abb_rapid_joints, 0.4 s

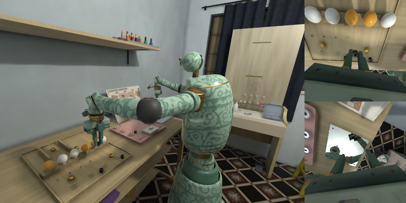R joints 74 60 -51 117 137 -140 85, 459 -308 144, 0 -1 -100, 34 -94 1, 61. L joints 109 70 -101 89 125 -104 26, 512 465 110, 0 0 -100, -41 -91 0, 17. Torso joints 232. Base. Camera 66 972 500, 31 -91 -26, -94 -34 5
T_ROB_R: MoveAbsJ [74.5,59.8,-50.6,116.6,137.2,-140.2,85.0], vmax, fine, tool0;
T_ROB_R: g_MoveTo 61.0;
T_ROB_L: MoveAbsJ [109.5,70.4,-100.8,88.7,124.9,-103.7,26.3], vmax, fine, tool0;
T_ROB_L: g_MoveTo 16.7;
Set_torso [232.0];
Set_base [0.0,0.0,0.0];

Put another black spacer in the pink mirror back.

T_ROB_R: MoveAbsJ [74.4,59.8,-50.6,116.6,137.2,-140.1,84.9], vmax, fine, tool0;
T_ROB_L: MoveAbsJ [107.8,56.2,-99.3,91.4,125.0,-102.6,28.1], vmax, fine, tool0;
T_ROB_L: g_MoveTo 10.2;
